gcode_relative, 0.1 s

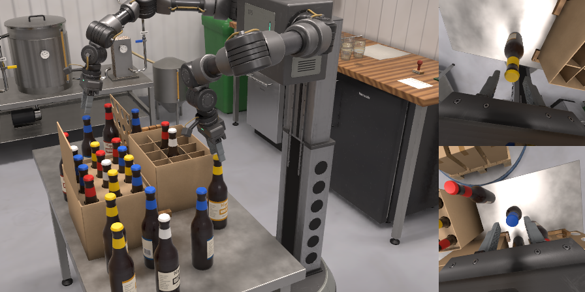R 710 -277 301, 26 1 -97, 4 -100 0, 50. L 395 229 275, -26 -1 -97, 4 -100 0, 50. Base. Camera 980 1502 988, -38 -81 -44, -91 42 0

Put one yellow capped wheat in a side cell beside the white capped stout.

T2 G91 G1 X0.1 Y-0.2 Z-15.4
